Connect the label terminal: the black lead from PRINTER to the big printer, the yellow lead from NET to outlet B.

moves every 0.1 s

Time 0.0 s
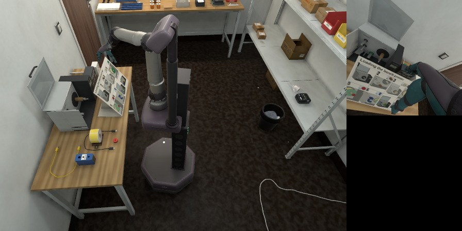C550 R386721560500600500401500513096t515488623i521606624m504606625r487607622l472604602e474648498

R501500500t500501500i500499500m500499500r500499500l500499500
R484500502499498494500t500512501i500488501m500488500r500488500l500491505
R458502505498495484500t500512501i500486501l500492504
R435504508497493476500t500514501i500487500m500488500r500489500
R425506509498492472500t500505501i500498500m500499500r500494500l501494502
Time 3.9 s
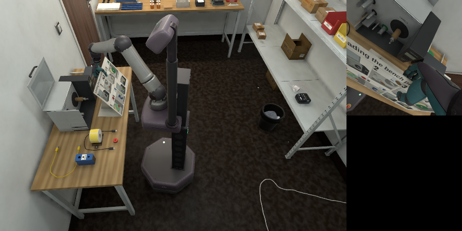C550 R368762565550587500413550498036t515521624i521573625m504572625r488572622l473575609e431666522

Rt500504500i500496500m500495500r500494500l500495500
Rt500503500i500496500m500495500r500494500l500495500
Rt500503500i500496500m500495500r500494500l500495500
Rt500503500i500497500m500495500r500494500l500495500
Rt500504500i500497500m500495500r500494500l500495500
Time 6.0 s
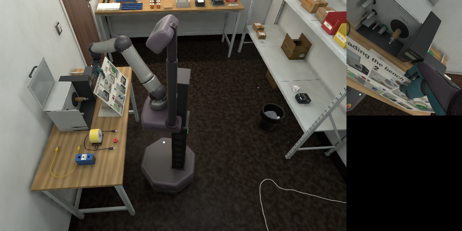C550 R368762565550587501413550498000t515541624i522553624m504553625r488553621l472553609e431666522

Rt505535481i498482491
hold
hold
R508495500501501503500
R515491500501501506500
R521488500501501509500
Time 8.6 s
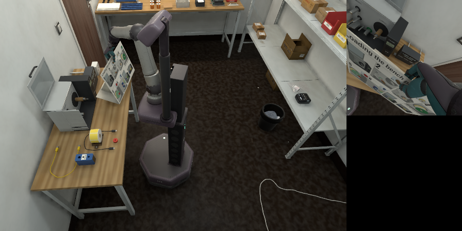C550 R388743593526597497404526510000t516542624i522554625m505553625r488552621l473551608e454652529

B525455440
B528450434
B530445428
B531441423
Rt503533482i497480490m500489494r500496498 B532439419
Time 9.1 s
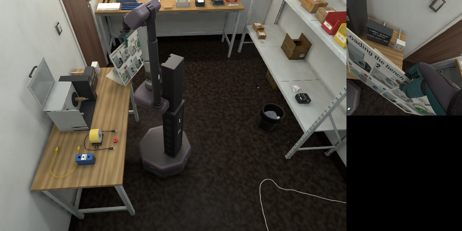C550 R407743646524597490410526534000t516542624i522554625m505553625r488552621l473551608e455652566

B533437416
B534435415
B534434414
B534435415
B533436416
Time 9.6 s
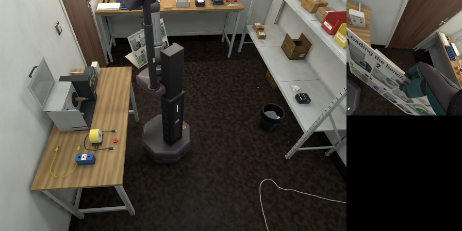C550 R447743701520597483424526560000t516541624i522554625m504552624r487551620l473551608e468652611

B533439419
B531441423
B530445427
B527449433
B525455439
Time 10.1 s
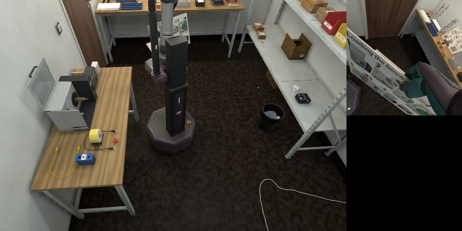C550 R494743737515597479443526578000t516541624i522554625m504552624r487551620l473551608e491652645

B522460447
B520466454
B516472463
B512479472
B508487481
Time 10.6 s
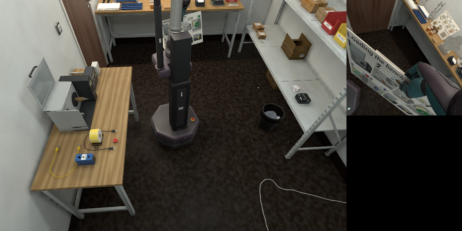C550 R522743751512597477454526585000t516541624i522554625m504552624r487551620l473551608e508652661

B505494491
hold
hold
hold
hold
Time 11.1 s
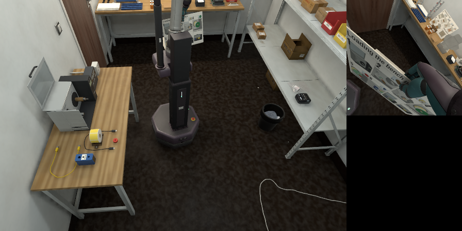C550 R524743751512597477455526586000t516541624i522554625m504552624r487551620l473551608e510652663

R476500494500507500500
R451501489500515500500t502533482m501489494
R429502484500520500500
R425506482501522500500r501498500
R432520484501520500500
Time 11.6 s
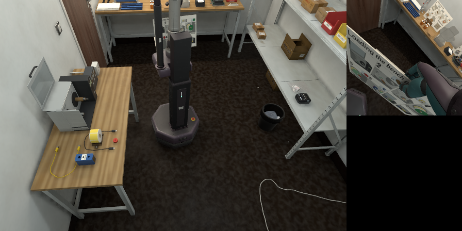C550 R505744747507597475472526592000t516541624i522554625m503552624r488551620l473551608e504650656

R443537486500517500500
R462555491500511500500
R479568495500506500500
R492575497
R498577498
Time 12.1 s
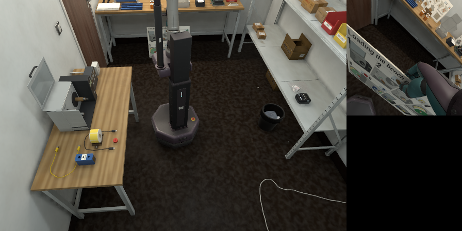C550 R489766743504597474487526596000t516541624i522554625m503552625r488551621l473551608e499652664

R501577498
R502577498
R502578499
R501578499
R501578499t501533482i497479489m502488493r500497498
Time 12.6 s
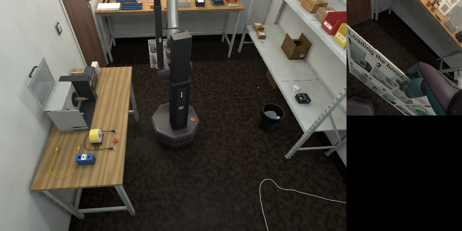C550 R489802743504596474487526596000t516541624i522554625m503552625r488551621l473551608e498665688

R501578499
R501578499
R501573499
R501552498
R500527498
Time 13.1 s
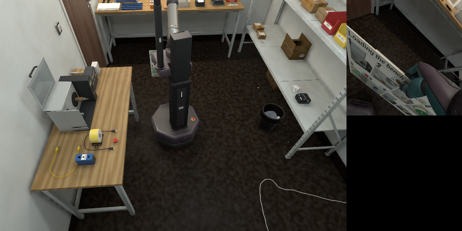C550 R489831743504596474487526596000t516541624i522554625m503552624r488551620l473551608e499688710

hold
hold
hold
R501499500
hold
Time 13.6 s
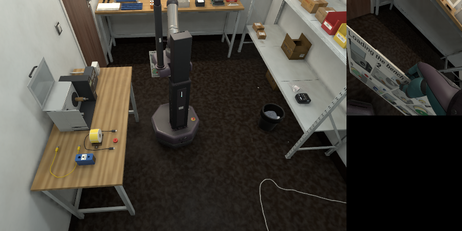C550 R489833743503597474487526596000t516541624i522554625m503552624r488551620l473551608e499690711

hold
hold
R501499500
hold
hold
hold
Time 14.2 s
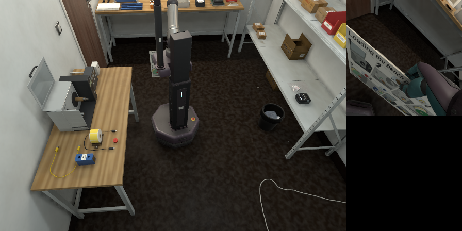C550 R489833743503597474487526596000t516541624i522554625m503552624r488551620l473551608e499690712

R500502499e499503500
R500507499e499508500
R500513499e499514499
R500517500e499519499
R500522500e499523499
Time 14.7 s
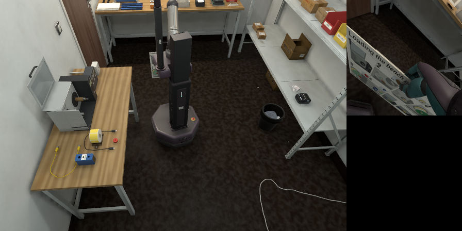C550 R489836743504597474487526596000t516541624i522554625m503552624r488551620l473551608e499694712

R501526500e499527501
R501531499e500532503
R501531499e500531503
R500529499e500529502
R500524500e499526500
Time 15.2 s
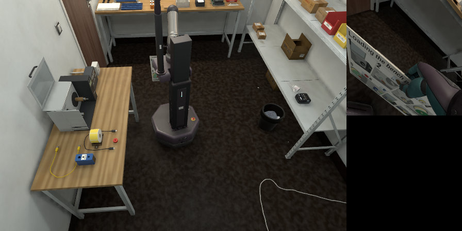C550 R489849743504597474487526596000t516541624i522554625m503552624r488551620l473551608e500706713

R500524500e499525499
R500524499500501500500e499526499
R500526499e499527500
R500525499e499526500
R501525500t500532482i498478489m502487492r500498500e499526500
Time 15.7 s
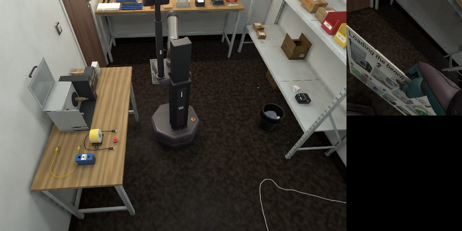C550 R489860743503597474488526596000t516541624i522554625m503552624r488551620l473551608e499717712

R501524500e499525499
R501525499e499527500
R500525499i500479490m504486491r501497499e499526500
R500525499e499526500
R500524500e499526499
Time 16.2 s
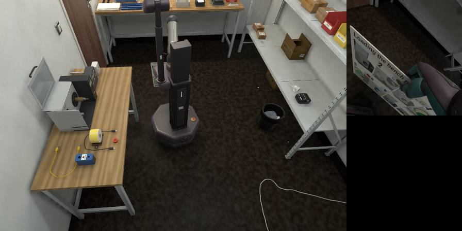C550 R489871743503597474488526596000t515541623i520554625m503552624r488550621l473551608e499728713

R500525500i500478489m502488493e500527499
R500526500e500528500
R501526499e499527500
R501526499i500479489m503486491e499527500
R501526499e499527500
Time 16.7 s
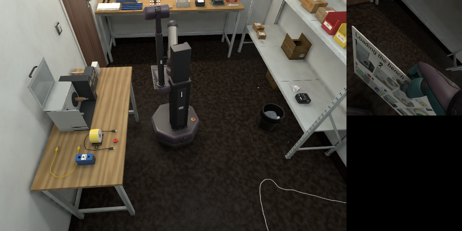C550 R489882743503597474488526596000t514541623i520554625m503551624r488549621l473551608e500739712

R500526499m502487492e499527500
R500525500i498479489m500490494e499526500
R500524500m499491495e499525499
R500525500e499526499
R500526500t501533482m500489494e499527499
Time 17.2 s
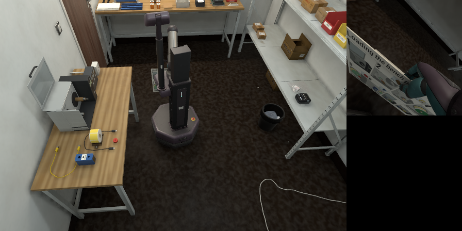C550 R489892743503597474488526596000t515541624i522553625m505552624r488551621l473551608e499750712

R500527499e499528500
R500526500e500527500
R500523500m501488493e500525499
R501520500e499521497
R501515499m503487492e499516496
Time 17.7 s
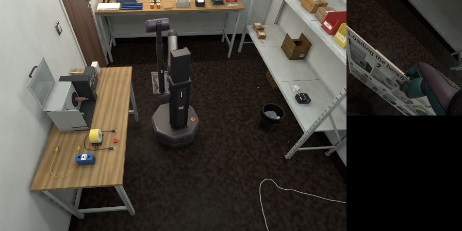C550 R489903743503597474488526596000t515541624i522553625m501551624r488550621l473551608e499761712

R501510499e499512498
R500504500e500506499
Re499503500
hold
hold
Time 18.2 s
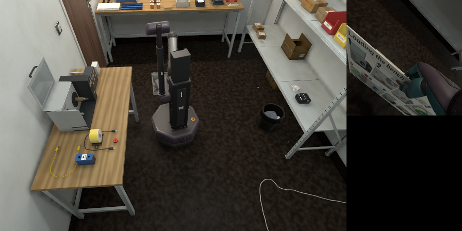C550 R489907743503597474488526596000t515541624i522553625m502551624r488550621l473551608e499764711

hold
R500522499500498501500
R499545499500496501500
R499564498500494502500
R499569499501494502500
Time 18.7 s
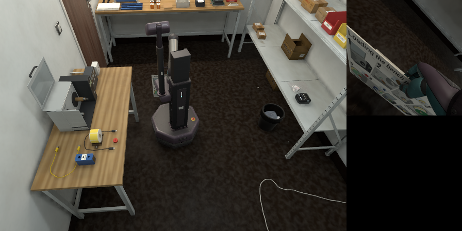C550 R489918743503597474484526595000t515541624i522553625m502551624r488550621l473551608e502775717

R499569499501494502500
R500568499501495501500
R499560499501496501500
R500551498500496501500
R500538499
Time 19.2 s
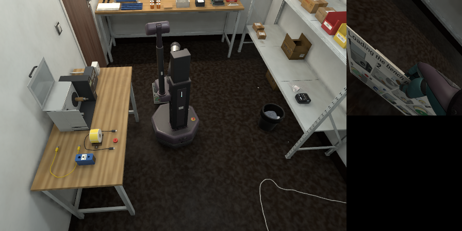C550 R488945743503597475477525594000t515541624i522553625m502551624r488550621l473551608e507801724

R500528499
R500521500
R500518500
R500518501
R500518503499500500500i498479489m503488493r500496498
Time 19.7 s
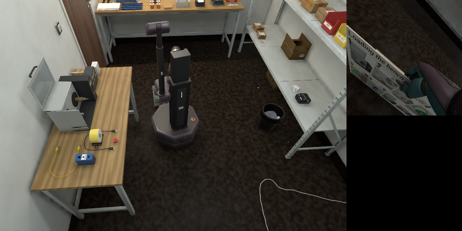C550 R489956743503597475476525594000t515541624i522553625m502551624r488550621l473551608e508812724

R499517508497500500500
R498514513495500500500
R498511518493500499500i500480490m504487492
R498509520492500499500
R498508521491500499500
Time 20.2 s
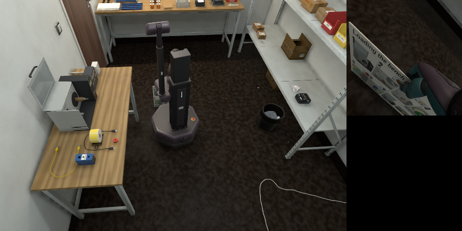C550 R488962748504594467476533591000t515541624i519553625m502551624r487549621l473551608e507819724

R498507521491500499500t501533482m503488493
R498508519491500499500
R498508519492500499500
R498508518492500498500m501490494
R498508517493500498500
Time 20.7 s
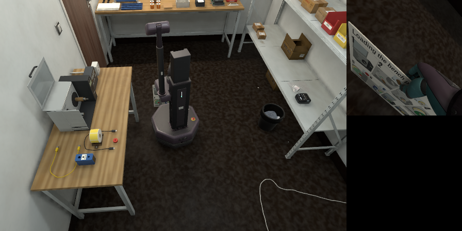C550 R487966756505589455476544586000t515541624i519553625m504551624r487549621l473551608e504826723

R498506512495500499500
Rm502489494r501497499
R500500502
R500500501
hold
hold
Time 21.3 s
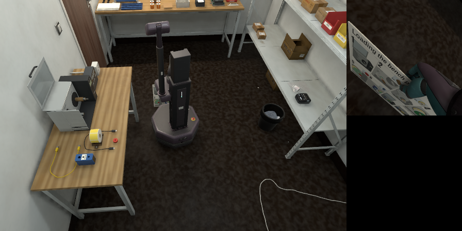C550 R486967759506587451476549584000t514541624i519553625m502551624r488549621l473551608e502831722

Rt500518493i500490496m502494497r500498499
Rt500501500i500499500m500499500r500501500
Rt500498500i500502500m499502500r500502500l500502500
Rt500497500i500504500m499504500r500505500l500505500
Rt500491499i500512500m499509500r500512500l499513501
Rt500481499i501517500m500518501r500520501l499516501
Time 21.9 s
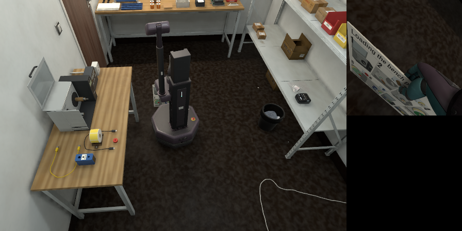C550 R486967759506587451477549584012t515533624i519561625m502558624r488558621l473560609e502831722

Rm500513501r499517501l499516501
Rt500491500i501508500m500510500r500509500l500512500
Rt500499501i501503501m502505501r500505500
hold
Rm502502500r500502500
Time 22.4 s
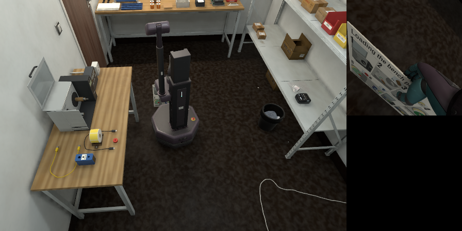C550 R486967759506587451477549584037t515521625i521573626m504572626r487573622l473575609e502831722

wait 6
R499499499
hold
hold
hold
R500487508499502499500t500495500i500505500m500505501r500505500l500505500
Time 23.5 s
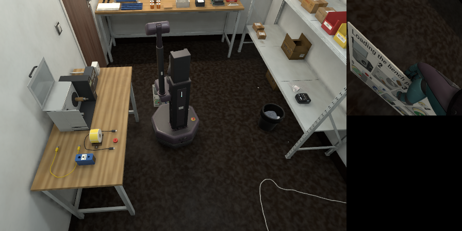C550 R486967759506587451477549584037t515521625i521573626m504573625r487573621l473575609e502830722

R499474517499504497500t500485500i500515500m500515501r500514500l500513500
R498463525499505496500m500514500r500514500
R497460526499506496500
R498460526499506496500
R498461525499506497500l500502500
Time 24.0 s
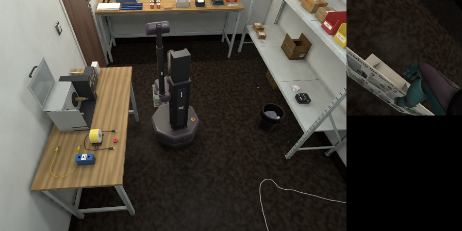C550 R485953768506586450486551585067t515506625i521588626m504588625r487588622l473588609e497821723

R499472518
R499484510499502499500
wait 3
R500500499
hold
hold
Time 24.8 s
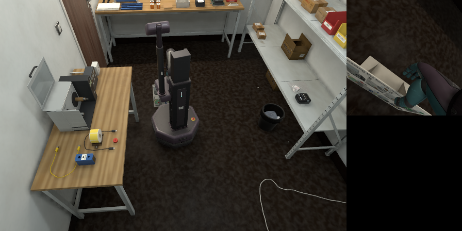C550 R485947772506586449489552585067t515506625i521588626m504588625r487588622l472590609e495818724

Rt500498500i499503500m500495499r500499500
Rt501493500i498509500m500478490r500484496l501493502
Rt501487499i496514499m501463473r501460479l504468498
Rt500485498i495514498m502464460r503455456l507449477
Rt500489498m502480462r503473453l505459454
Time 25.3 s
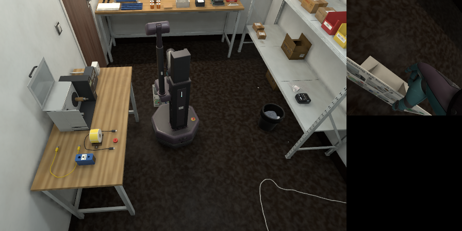C550 R485947772506586449489552585068t515494624i517602625m505550598r488548599l477555605e495818724

Rt500494499m501493477r502492469l501485457
Rr500500488l499501475
Rm500500497r500500496l501501494
Rm500500499l501500497
R500496499e500498500
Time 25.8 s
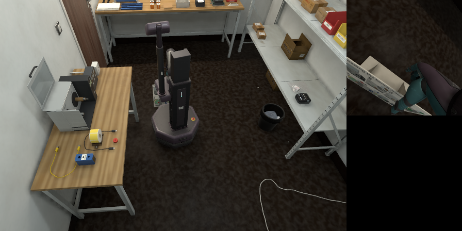C550 R485947772506586449489552585072t515487623i515606624m506544575r490540567l479539561e495818724

R500492499r500500499e500492499
R500485500l500500499e500486499
R500479500e500481500
R500472500e500474500
R500467499e501469501
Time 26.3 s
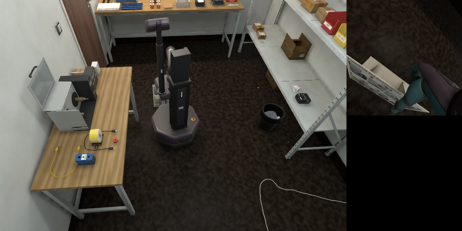C550 R485940772506586449489552585072t515488623i515606624m506544575r490540566l479539560e495811724

R501468499e500469500
R501469500e500471500
R501472500e499473499
R500472500e499473499
R500471499e500473500
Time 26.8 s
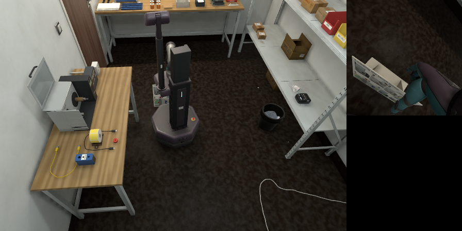C550 R485927772506586449489552585072t515488623i515606624m506544575r490540566l479539560e495798724

R500471499e500473500
R500469500e501471500
R500473500e500474499
R500471500e500473500
R500475499e500477500
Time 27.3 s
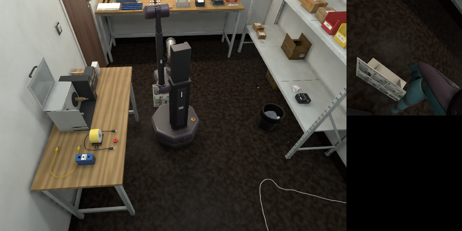C550 R485916772506586449489552585072t515488623i515606624m506544575r490540566l479539560e495787724

R500474499e499476500
R500473499e500475500
R500473500e500474499
R500472500e500473499
R501472499e500474500
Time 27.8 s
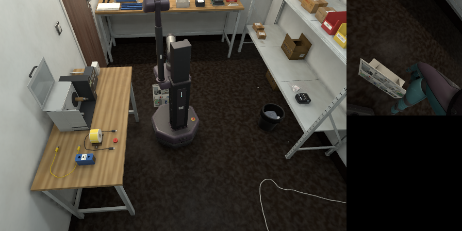C550 R485905772506586449489552585072t515488623i515606624m506544575r490540566l479539560e495776724

R501471499e500473500
R500473499e500475500
R500478500e499480499
R500484500e500487499
hold
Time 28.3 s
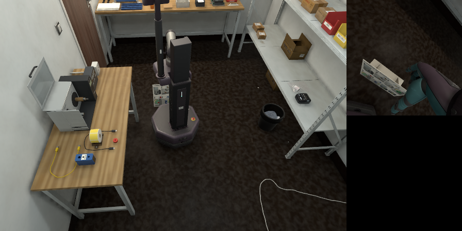C550 R485896772506586449489552585072t515488623i515606624m506544575r490540566l479539560e495766724

hold
hold
hold
R501473499503500501500t500504501i500496501
R501448499506500503500t500512502i500489502
